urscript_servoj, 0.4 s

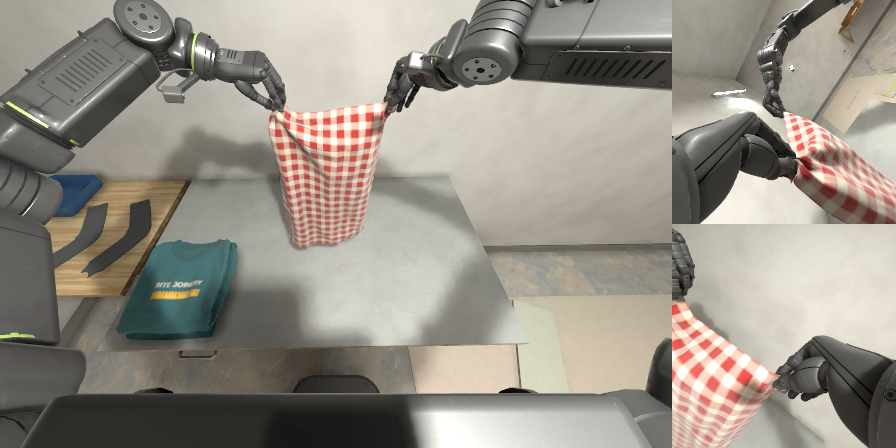R joints 134 42 -122 107 78 -39 70, 585 -106 1384, 24 28 -93, 95 15 29, 0, tips 13 38 105, 18 44 106, 2 39 105, -10 38 102, -23 40 92. L joints 94 44 -75 76 139 -64 -72, 584 114 1385, 25 -45 -85, 12 89 -44, 0, tips 13 -31 105, 18 -42 105, 5 -41 106, -11 -38 102, -23 -40 91. Torso joints 927. Base. Head 0 52. Camera 130 0 1590, 61 0 -79, 0 -100 0
servoj([2.3402, 0.7403, -2.1349, 1.8660, 1.3586, -0.6805, 1.2237]) # right
rq_move(255) # right
set_thumb([0.013, 0.038, 0.105]) # right
set_index([0.018, 0.044, 0.106]) # right
set_middle([0.002, 0.039, 0.105]) # right
set_ring([-0.010, 0.038, 0.102]) # right
set_little([-0.023, 0.040, 0.092]) # right
servoj([1.6431, 0.7712, -1.3170, 1.3338, 2.4238, -1.1195, -1.2544]) # left
rq_move(255) # left
set_thumb([0.013, -0.031, 0.105]) # left
set_index([0.018, -0.042, 0.105]) # left
set_middle([0.005, -0.041, 0.106]) # left
set_ring([-0.011, -0.038, 0.102]) # left
set_little([-0.023, -0.040, 0.091]) # left
set_torso([0.927])
set_base([0.000, 0.000, 0.0000])
set_head([-0.0003, 0.9063])

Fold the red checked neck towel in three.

servoj([2.2170, 0.6177, -2.1027, 1.5755, 1.4775, -0.6316, 1.0205]) # right
set_thumb([0.017, 0.074, 0.085]) # right
set_index([0.015, 0.021, 0.095]) # right
set_middle([0.005, 0.030, 0.100]) # right
set_ring([-0.010, 0.039, 0.102]) # right
servoj([1.6578, 0.6042, -1.3265, 1.0109, 2.3941, -1.1557, -1.3892]) # left
set_thumb([0.017, -0.067, 0.085]) # left
set_index([0.016, -0.021, 0.094]) # left
set_middle([0.004, -0.030, 0.100]) # left
set_ring([-0.011, -0.039, 0.102]) # left
set_torso([0.928])
set_base([0.000, 0.000, -0.0001])
